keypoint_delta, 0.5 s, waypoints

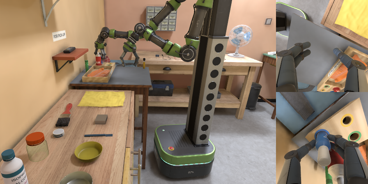R -332 356 1642, 0 100 0, 86 0 -51, 26, tips 0 -21 144, 12 21 146, -12 22 146. L -52 306 1246, 0 100 0, -94 0 -33, 59, tips 0 39 145, 12 -38 146, -12 -38 146. Base. Camera 1280, 1 38 93, 100 -2 0

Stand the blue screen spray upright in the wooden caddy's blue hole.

R500503500513500492488500507t500506498i500494498m500494498 L500500500496500499504500501t500501500i500500500m500500500 B500500500
